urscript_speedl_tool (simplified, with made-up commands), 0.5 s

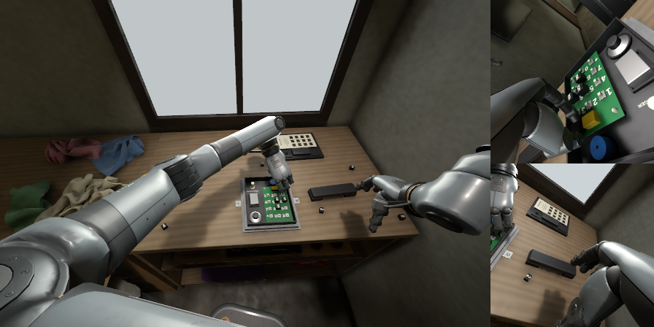R 322 448 251, 0 100 0, 20 0 98, 96, tips 17 -13 122, 29 106 123, 6 107 125, -18 107 121. L 139 600 422, 34 94 0, -30 10 95, 2, tips 17 -34 124, 25 -62 125, 6 -44 74, -13 -40 66. Base. Head 11 48. Camera 642, 0 75 67, 100 0 0

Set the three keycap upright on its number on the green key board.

right: speedl(in_tool([0.000, 0.000, 0.000, 0.00, 0.00, 0.00]), a=5)
right: rq_move(0)
right: set_thumb([0.000, 0.000, 0.000])
right: set_index([0.000, 0.000, 0.000])
right: set_middle([0.000, 0.000, 0.000])
right: set_ring([0.000, 0.000, 0.000])
left: speedl(in_tool([-0.016, -0.006, -0.049, 0.00, 0.00, 0.00]), a=5)
left: rq_move(254)
left: set_thumb([0.001, 0.003, 0.001])
left: set_index([0.000, 0.000, 0.000])
left: set_middle([0.000, 0.000, -0.008])
left: set_ring([0.000, -0.001, -0.008])
set_base([0.000, 0.000, 0.000])
set_head([0.00, 0.00])
